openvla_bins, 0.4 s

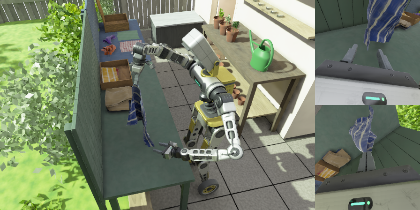R -123 -134 1319, -16 80 58, -19 55 -81, 1. L 3 279 1482, -80 -11 59, 55 -50 67, 58. Base. Camera 2112, -3 -75 -66

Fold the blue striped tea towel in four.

128 128 128 128 128 128 0 103 125 145 128 126 129 134 128 128 128
